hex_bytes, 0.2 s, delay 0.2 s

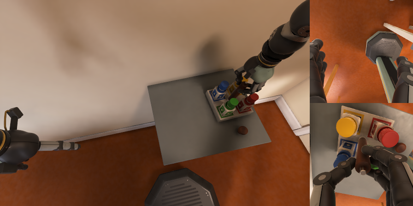R 323 531 309, -1 100 1, 53 1 -85, 21, tips 0 -17 144, 23 9 145, 0 21 148, -23 11 145. L -334 430 44, 0 100 0, 98 0 22, 126, tips 0 76 145, 23 -74 147, 0 -74 147, -23 -74 147. Base. Camera 707, -5 91 41, 100 6 0

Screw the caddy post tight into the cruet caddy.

8088067F6808807D76F49800800800800800800800800800800800800800800800800800800000800800800800800800800800800800800800800800800
